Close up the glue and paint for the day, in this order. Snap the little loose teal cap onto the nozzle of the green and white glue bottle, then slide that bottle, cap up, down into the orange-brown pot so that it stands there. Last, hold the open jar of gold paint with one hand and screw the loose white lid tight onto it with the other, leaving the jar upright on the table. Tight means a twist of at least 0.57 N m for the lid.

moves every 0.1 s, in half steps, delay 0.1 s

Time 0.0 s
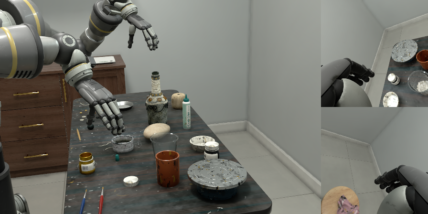C519 R464584462500600500582500443081t513490603i518589604m503590605r489590602l476588586e381534426 L481562595500600500418500557081t513510603i518411604m503411605r489410602l476412586e417571643

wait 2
Li501500500r500509501l500502501
Lm501500500r500536496l502520506
Li502500500m502500500r502553473l505545497
Lr502542457l506551473
Lr502518464l503530461
Ll501509472
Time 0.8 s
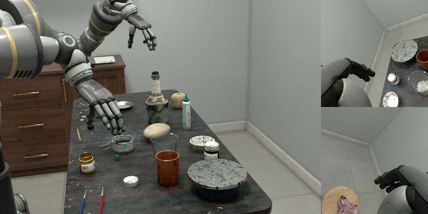C519 R464584462500600500582500443081t513490603i518589604m503590605r489590602l476588586e381534426 L481562595500600500418500557081t513510603i520411604m505411605r491466568l482466572e417571643

Ll500500489
Li500501501r500500495l501500495
L495512495t500497501i500506501m500504500
L487528490500502500500t500493501i500510501m500507500
L476550481500506500500t500490501i500510500m500510500
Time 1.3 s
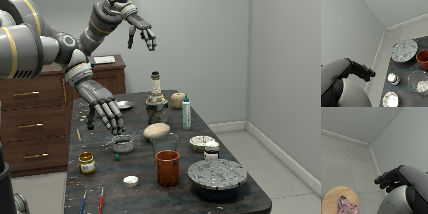C519 R464584462500600500582500443081t513490603i518589604m503590605r489590602l476588586e381534426 L480563594500600500418500557081t513509604i520416606m505413605r491467556l482468550e415573642

L469570474500506500500t500489500i500507499m500510500
L463584471500508500500t500490500i500506499m500511500
L460590468500508500500t500490500i500508500m500511500
L458592466500508500500t500494500i500504500m500507500
L458594466500508500500t500495500i500505500m500505500
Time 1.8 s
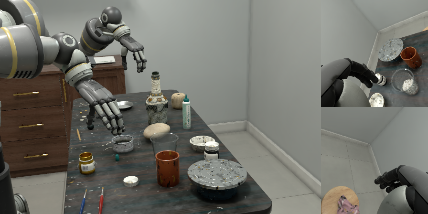C519 R464584462500600500582500443081t513490603i518589604m503590605r489590602l476588586e381534426 L471585587500600500422500563050t513493605i520430606m505430605r491467555l482468550e400586639

L460596468500510500500t500496500i500504500m500504500
L464596469500510500500t500499500i500501500m500501500
L467596472500510500500t501487498i500506499m500507498r500499499l500499499
L471600476500508500500t500499500i500501500m500501500r500499500l500499500
L474602480500508500500t500494500i500504500m500503500
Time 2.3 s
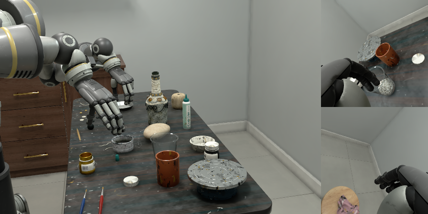C519 R464584462500600500582500443081t513490603i518589604m503590605r489590602l476588586e381534426 L461611578500600500428500569035t513483604i520436605m505437604r492466555l482467549e381595633

L478602483500508500500t499504501i500498500m500497501l500500501
L482598485498506500500
L485590488498506500500m500498500
L489574491500506500500
L493558495
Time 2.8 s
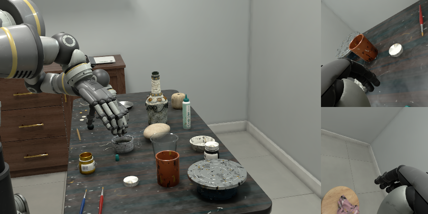C519 R464584462500600500582500443081t513490603i518589604m503590605r489590602l476588586e381534426 L456638574500600500433500574040t512486605i520434605m505434605r492466555l482467550e372598628

L496536497500502500500
L498514498500502500500
hold
hold
L500522500t500497499i500502500m500502500
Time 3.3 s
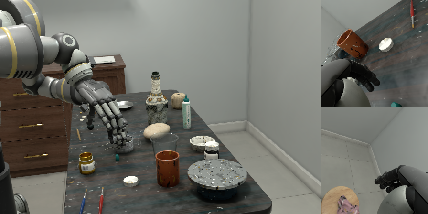C519 R464584462500600500582500443081t513490603i518589604m503590605r489590602l476588586e381534426 L455644574500600500434500575040t512487605i520434605m505434605r492466555l482467550e371599627

L498544500t500494499i500505500m500505500
L498550500t500495500
L500544500t500496500i500504500m500505500e496512485
L500534500t500497500i500504500m500505500e496510487
L500522500t500497500i500504500m500505500
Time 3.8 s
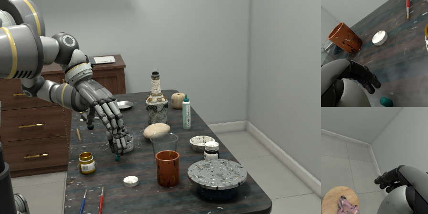C519 R464584462500600500582500443081t513490603i518589604m503590605r489590602l476588586e381534426 L455655574500600500434500575028t513481604i520440605m505440605r492466555l482467550e371602624

L500510500t500497500i500504500m500505500
Lt500497500i500504500m500505500
Lt500496500i500504500m500505500
Lt500496500i500504500m500505500
Lt500496500i500504500m500505500
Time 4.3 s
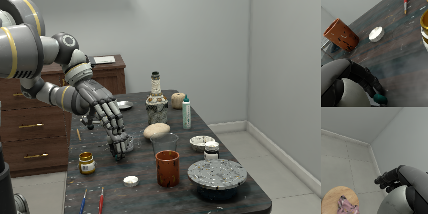C519 R464584462500600500582500443081t513490603i518589604m503590605r489590602l476588586e381534426 L455657574500600500434500575016t513476604i520446605m505448605r492466555l482467550e371602624

Lt500496500i500504500m500505500
Lt500496500i500504500m500505500
Lt500496500i500505500m500503500
L500496500t500501500i500505500m500500499
L500480502500494500500i500505500
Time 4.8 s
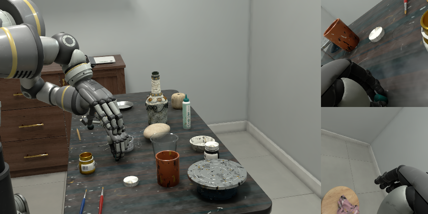C519 R464584462500600500582500443081t513490603i518589604m503590605r489590602l476588586e381534426 L455657574500600500434500575007t513472605i520452606m505453606r492466555l482467550e371602624

L501460504500488500500t500495499i500501500m500503499
L503434504500482500500t501488497i499501499m500505499r500500498l500500498
L507416507500478500500t501490498m500504499
L513406512500474500500i499503498m500505498r500500497l501500498e499506492
L518406518500472500500i499505498l501500498
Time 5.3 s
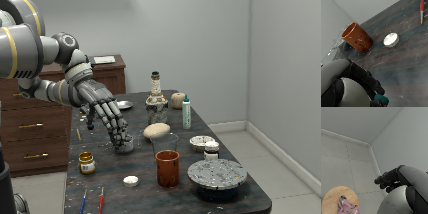C519 R464584462500600500582500443081t513490603i518589604m503590605r489590602l476588586e381534426 L456640575500600500423500564005t514471605i520452606m505454606r492466554l482467549e368602623

L530416530500472500500t499492497r500500498
L543432544500470500500t499491497r500500498l500500498
L553452555500468500500m499505497r500500498l500500498
L558468562500468500500m499506497r500500498
L566478569500470500500t500490497r500500498l500499498
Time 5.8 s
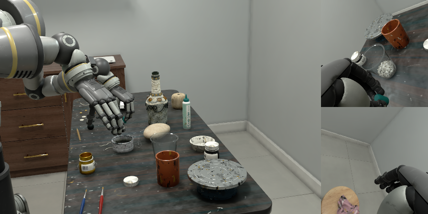C519 R464584462500600500582500443081t513490603i518589604m503590605r489590602l476588586e381534426 L467622586500600500408500540005t513471605i520453605m505454605r492466550l482467546e378603624

L569484574502470500500r500499498
L571486574502472500500l500499498
L571484574500472500500r500499499
L569484574500472500500r500499499l500499499
L569484576500472500500
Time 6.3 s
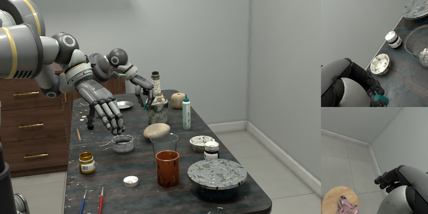C519 R464584462500600500582500443081t513490603i518589604m503590605r489590602l476588586e381534426 L486617606500600500401500513005t513471605i520453605m505454605r492465548l482465543e393601626

L571484574500472500500
L571484574502470498500t500489496m500506497r500499499
L569484574502470498500
L569484574500472500500t500489497
L564488567500472500500
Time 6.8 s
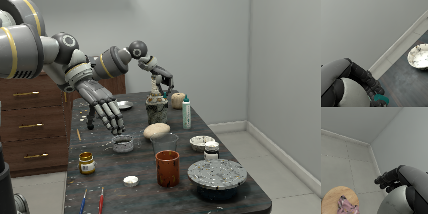C519 R464584462500600500582500443081t513490603i518589604m503590605r489590602l476588586e381534426 L505613627500600500401500485005t513471604i520453605m506454605r492464547l482465543e411595628

L557492560502472498500
L553496557502476498500
L551498553500482500500
L543502544500486500500
L532504534502490500500
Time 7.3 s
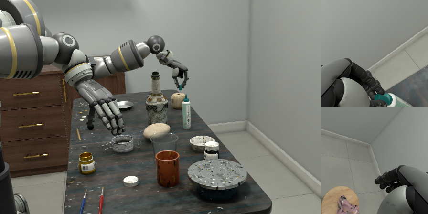C519 R464584462500600500582500443081t513490603i518589604m503590605r489590602l476588586e381534426 L521611643500600499407499464005t513471605i520453605m506454605r492464547l482465543e424588628

L516504518
L505500505500498498500
hold
Lm499507496
L498502500
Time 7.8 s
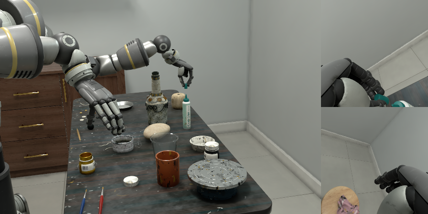C519 R464584462500600500582500443081t513490603i518589604m503590605r489590602l476588586e381534426 L524611646500600500408500460005t513471605i520453605m506454605r492464547l482465543e426586627

L500514502
L502524502
L502532502
L502534502
L502530502
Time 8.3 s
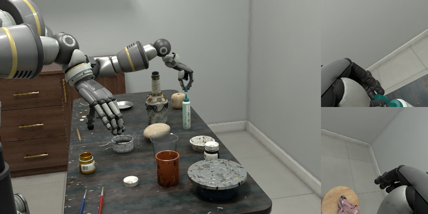C519 R464584462500600500582500443081t513490603i518589604m503590605r489590602l476588586e381534426 L524617647500600500408500460005t513471605i520453605m505454605r492464547l482465543e426588626

L500526500
L500520500
L500516500
hold
hold
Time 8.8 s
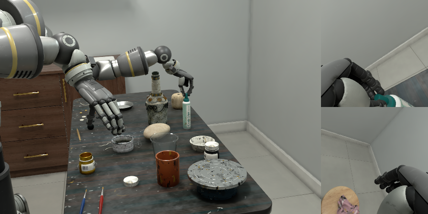C519 R464584462500600500582500443081t513490603i518589604m503590605r489590602l476588586e381534426 L524622647500600500408500461005t514471605i520453605m505455605r492464547l482465543e426589625

hold
Lt499492497i500503499m500505498
L498502500t500497499i500501499m500502499
Lt500501500i500499500m500499500
hold
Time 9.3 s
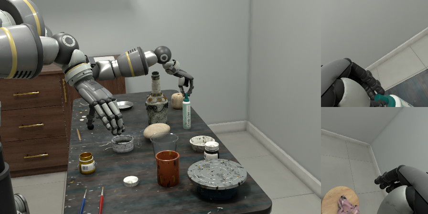C519 R464584462500600500582500443081t513490603i518589604m503590605r489590602l476588586e381534426 L524622647500600500408500461006t514472605i520453605m505454605r492464547l482465543e425589625

Li500499500m500499500
L500498502t500501500i500499500m500499500
L500488502t500503500i500496500m500497500
L502476500t500507500i499492500m500491500r500501502l500501502
L512474504t499508499i500490500m500488500r500501503
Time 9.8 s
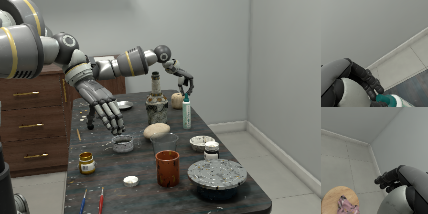C519 R464584462500600500582500443081t513490603i518589604m503590605r489590602l476588586e381534426 L524620647500600500408500460015t514476605i520448605m505449605r492464547l482465543e426589626

L521482507t499509499i500490500m500488500r500502506l501502504
L525492509i500492500m500492500l500500503
L523498507t500504500r500500503l501501504
L514500504i500498500r500500502
Ll500501502
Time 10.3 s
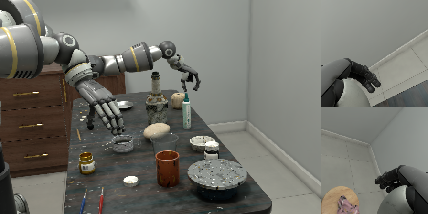C519 R464584462500600500582500443081t513490603i518589604m503590605r489590602l476588586e381534426 L529618649500600500408500460036t513485604i520436605m505437605r492466554l482467549e431584625

Lm500499500r500500502
Ll500500501
hold
L500504500
L500508500
L500512500
L500516500
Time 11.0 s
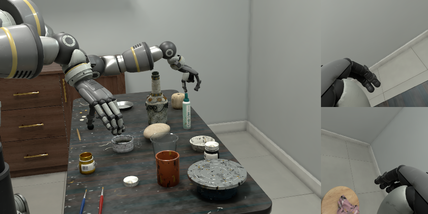C519 R464584462500600500582500443081t513490603i518589604m503590605r489590602l476588586e381534426 L529619649500600500408500461037t513485604i520436605m505436605r492466556l482467550e431585625

L498520500
L498526502
L498532502t500498500
L498536502t500498501
L498542502t500497501
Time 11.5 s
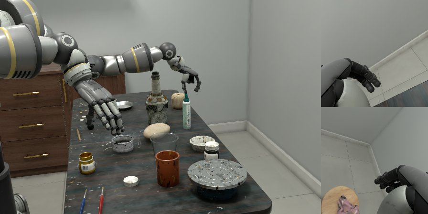C519 R464584461500600500582500443081t513490603i518589604m503590605r489590602l476588586e381534426 L529619649501600500408501461038t513487604i520436605m505436605r492466556l482467550e432585624

L498546502
Lt500496501
hold
Lt500495501
hold
L496544499
L496536499t500494500
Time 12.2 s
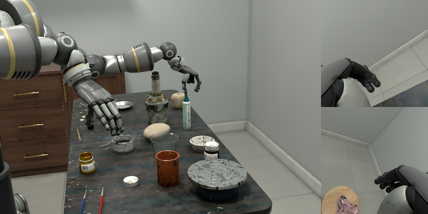C519 R463584461500600500582500443081t513490603i518589604m503590605r489590602l476588586e381534426 L530619649500600499408500461038t513487605i520436605m505436605r492466556l482467550e432584624

L498526502
L498516502
L500506500t500495500
L500498500
L498492500
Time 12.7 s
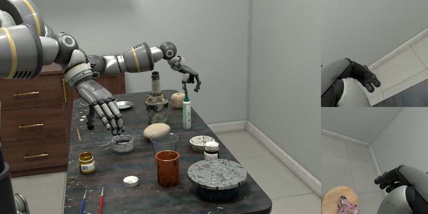C519 R464584462500600500582500443081t513490603i518589604m503590605r489590602l476588586e381534426 L529619649499600499408499461033t513482605i520436605m505436605r492466556l482467550e432585625

L489492494t500501500
L479498491t500503500
L477512491t500504500
L481522491
L487526494
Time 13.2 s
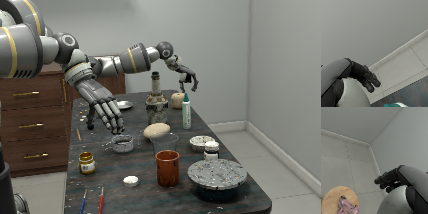C519 R464584462500600500582500443081t513490603i518589604m503590605r489590602l476588586e381534426 L525620647500600500408500461035t513484605i520436605m505436605r492466556l482467550e426588625

L492522497
L496516497
hold
hold
hold
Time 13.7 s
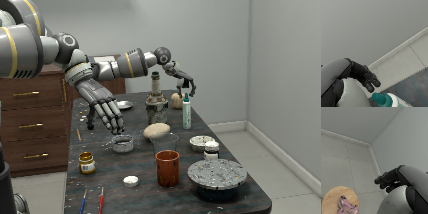C519 R464584462500600500582500443081t513490603i518589604m503590605r489590602l476588586e381534426 L524624646500600500408500460036t513485605i520436605m505436605r492466556l482467550e425590625

hold
L500512502t500504500i500497500m500497500
L500526502t500506500i500495500m500495500
L500534500
L500534500i500497500
L500530500
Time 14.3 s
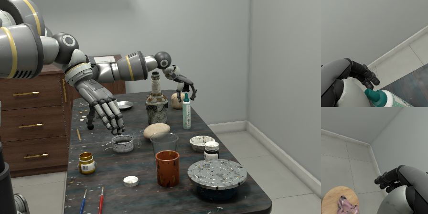C519 R464584462500600500582500443081t513490603i518589604m503590605r489590602l476588586e381534426 L524630647500600500408500460046t512490605i520431605m505431605r492466556l482467550e425591623

L500522500
L500512500
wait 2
Lt500498500i500502500m500501500
Lt500494500i500505500m500505500
Li500505500
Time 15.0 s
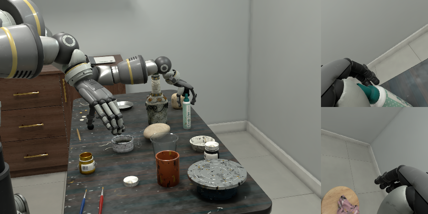C519 R464584462500600500582500443081t513490603i518589604m503590605r489590602l476588586e381534426 L524633647500600500408500460043t513488605i520433605m505433605r492466556l482467550e425592623

Lt500495500i500505500m500505500
Lt500496500i500505500m500505500
Lt500496500i500505500m500504500
Lt500496500i500505500m500504500
Lt500496500i500505500m500505500
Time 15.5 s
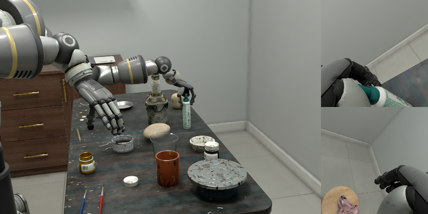C519 R464584462500600500582500443081t513490603i518589604m503590605r489590602l476588586e381534426 L524633647500600500408500460029t513482605i520441605m505440605r492466556l482467550e425592623

Lt500499500i500501500m500500501
Lt501492498i500503499m500502499r500500499l500500499
Lt501484496i499506498m500505497r500500497l500500498
Lt501481495i499509498m500508497l501500498
L500496500r500500498l501500498
L500478500500506500500i499510498m499509498r500500498l501500498
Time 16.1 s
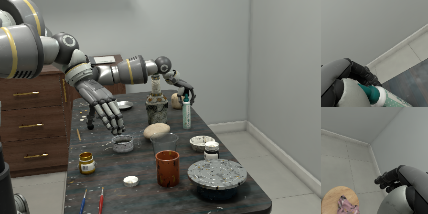C519 R464584462500600500582500443081t513490603i518589604m503590605r489590602l476588586e381534426 L524633647500600500408500460026t512480604i520441605m506441605r492466553l482467548e425592623

L500456498500510500500t502483495m499509497r500500498l500500498
L501430496500516500500r499500498l500500498
L499412496500520500500
L497398490500524500500r500500498l500500498
L495400479500526500500
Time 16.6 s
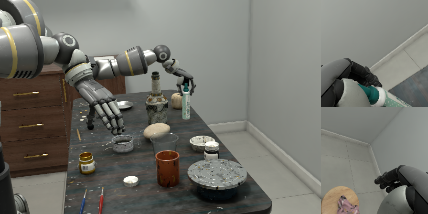C519 R464584462500600500582500443081t513490603i518589604m503590605r489590602l476588586e381534426 L524616646500600500404500473026t513480604i520442605m505441605r491466550l482467545e425586629

L492424455500528500500
L487452428500528502500r500499498l500499499
L482478407500528502500
L479494396500526500500
L480502394498524500500
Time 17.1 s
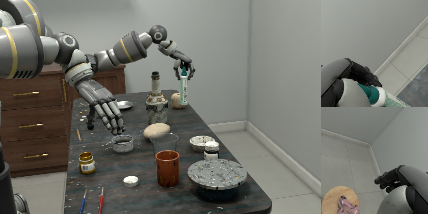C519 R464584462500600500582500443081t513490603i518589604m503590605r489590602l476588586e381534426 L520601628500600500400500500026t513480604i520442605m505441605r492465548l482466543e424586629

L480502394498524500500
L480502394500526500500
L480502394500526500500
L480500394498524500500
L479500396498524502500
